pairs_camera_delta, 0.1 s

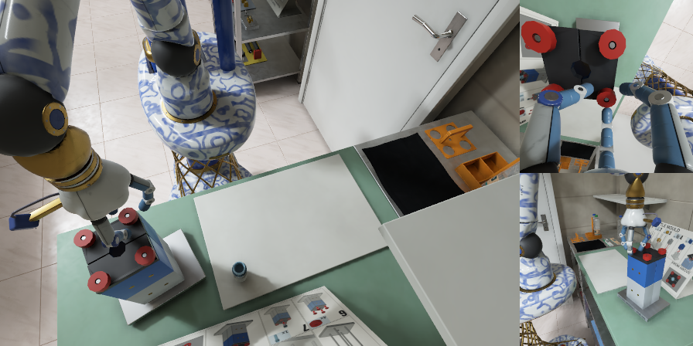R -230 73 475, -2 50 87, -13 -86 49, 44, tips 0 -30 146, 26 15 146, -26 15 147. Base. Camera 1535, 3 -50 -87

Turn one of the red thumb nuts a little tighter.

position x=+0 y=-2 z=-4 grip=+1 thumb thumb_x=+0 thumb_y=+0 thumb_z=+0 index index_x=+0 index_y=+0 index_z=+0 middle middle_x=+1 middle_y=+0 middle_z=+0 | base forward=+0 left=+0 turn_left=+0.0
